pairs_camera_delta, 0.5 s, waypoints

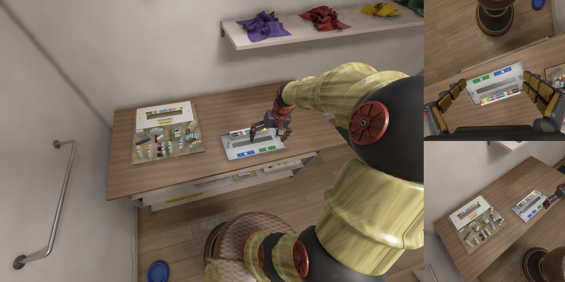R 262 -7 787, 0 54 84, -100 -7 4, 132. Base. Camera 1758, 0 -55 -84

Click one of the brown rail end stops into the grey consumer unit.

position x=-2 y=-2 z=+3 rotation rx=-0.3 ry=+0.1 rz=+0.0 | base forward=+72 left=+31 turn_left=+7.5
